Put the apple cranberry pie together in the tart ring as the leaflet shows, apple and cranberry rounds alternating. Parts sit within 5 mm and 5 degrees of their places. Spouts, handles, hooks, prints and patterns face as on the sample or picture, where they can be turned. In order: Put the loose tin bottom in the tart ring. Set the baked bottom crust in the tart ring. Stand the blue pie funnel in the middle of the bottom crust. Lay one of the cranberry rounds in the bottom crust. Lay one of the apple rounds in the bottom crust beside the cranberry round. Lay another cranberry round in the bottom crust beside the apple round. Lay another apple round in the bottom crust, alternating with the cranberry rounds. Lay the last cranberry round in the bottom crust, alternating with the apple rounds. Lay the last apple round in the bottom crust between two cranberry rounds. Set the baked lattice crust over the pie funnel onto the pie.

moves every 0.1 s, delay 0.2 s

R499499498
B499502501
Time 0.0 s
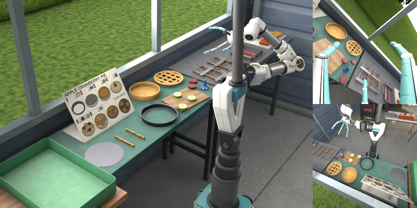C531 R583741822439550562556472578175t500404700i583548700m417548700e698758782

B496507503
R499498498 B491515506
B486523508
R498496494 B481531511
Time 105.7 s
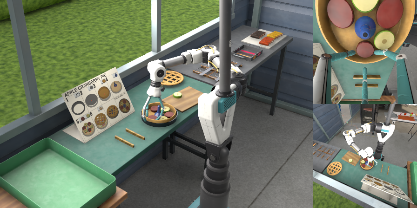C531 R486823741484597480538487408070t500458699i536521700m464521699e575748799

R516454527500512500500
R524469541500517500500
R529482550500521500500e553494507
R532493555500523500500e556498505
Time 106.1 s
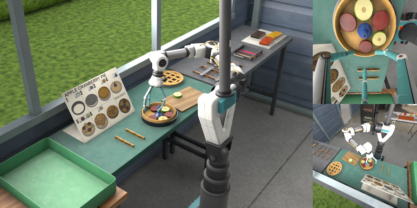C531 R490808749481597482528487405075t500456699i538522699m462522699e583742801

R532497556500524500500e557501503
R532499557500524500500e553501500
R531499557501524500500e549503498
R531499557501524499500e547504497
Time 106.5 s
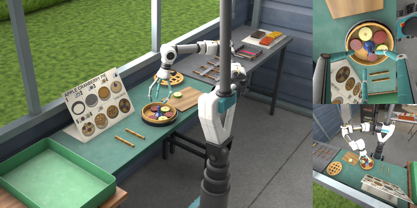C531 R500807768477596487502487401075t500456699i538522699m462522699e601741803

R532499556500524499500e545505495
R532499556500524500500
R531498556500524500500
R532499556501524500500
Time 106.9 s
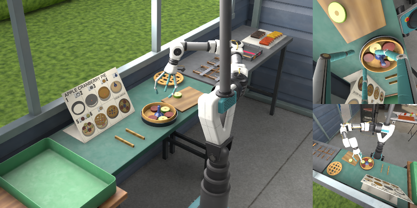C531 R510807788475596493475487404075t500456699i538522699m462522699e616742801

R531500556501524500500
R528507552501522500500
R525515545501519500500
R517521531500513499500
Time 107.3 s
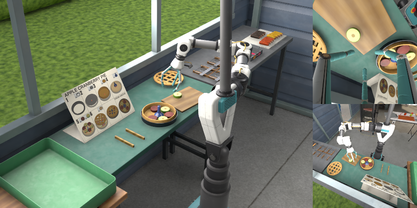C531 R520807808474596501450487414075t500456699i538522699m462522699e627744799

R510521517500508499500
R504514506
hold
hold
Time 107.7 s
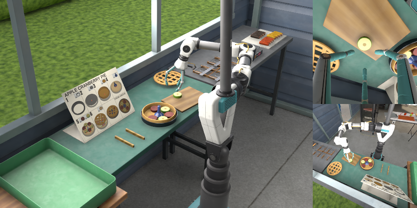C531 R524814816474597503440487421075t500456699i538522699m462522699e630746798

hold
hold
R499505498
R499513497501500501500
R499523497
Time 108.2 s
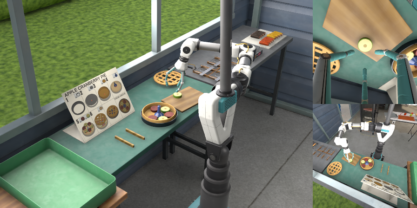C531 R524815816475597504440487421075t500456699i538522699m462522699e630746798

R500528498e500504500
R500526498
R500520499
R500511498
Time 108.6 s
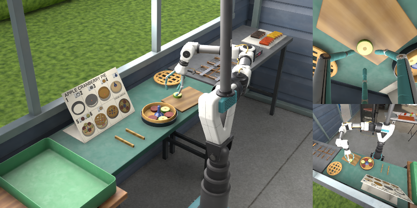C531 R524824816474596504440487421075t500456699i538522699m462522699e631748798

hold
hold
Rt500503500i498499500m502499500
Rt500508500i493496500m507496500
